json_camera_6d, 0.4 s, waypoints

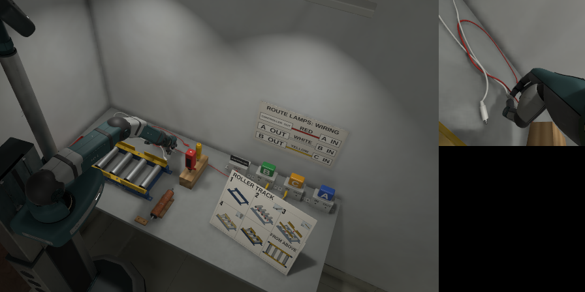R -258 30 1898, 4 71 70, 35 -67 66, 1, tips 18 34 106, 19 56 108, 6 44 63. Base. Camera 1473, 7 -67 -73
{"arm": {"position": [-0.258, 0.030, 1.898], "rotation": [-0.937, -0.217, 0.273, 0.346, -0.668, 0.659], "gripper": 0.001, "thumb": [0.018, 0.034, 0.106], "index": [0.019, 0.056, 0.108], "middle": [0.006, 0.044, 0.063]}, "base": [0.000, 0.000, 0.000]}

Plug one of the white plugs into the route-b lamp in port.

{"arm": {"position": [-0.262, 0.008, 1.850], "rotation": [-0.916, -0.296, 0.271, 0.398, -0.581, 0.710], "gripper": 0.000, "thumb": [0.019, 0.040, 0.104], "index": [0.020, 0.050, 0.105], "middle": [0.006, 0.044, 0.063]}, "base": [0.000, 0.000, 0.000]}
